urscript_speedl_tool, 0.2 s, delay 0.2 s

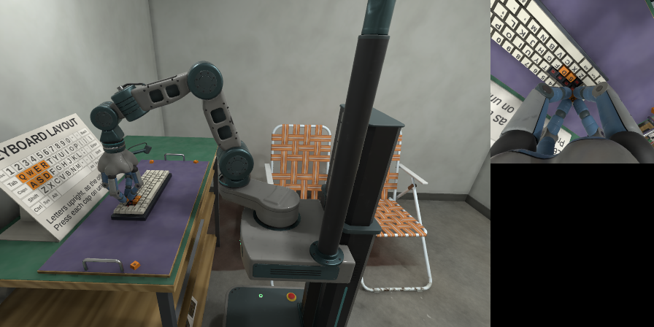R -379 452 685, 0 100 0, -1 0 -100, 11, tips 0 -15 158, 16 0 157, 0 16 157, -15 0 157. Base. Camera 529, 1 43 90, 100 -2 0

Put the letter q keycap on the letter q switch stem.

speedl(in_tool([0.002, 0.001, 0.038, 0.00, 0.00, 0.00]), a=5)
rq_move(255)
set_thumb([0.000, 0.000, 0.000])
set_index([0.000, 0.000, 0.000])
set_middle([0.000, 0.000, 0.000])
set_ring([0.000, 0.000, 0.000])
set_base([0.000, 0.000, 0.00])
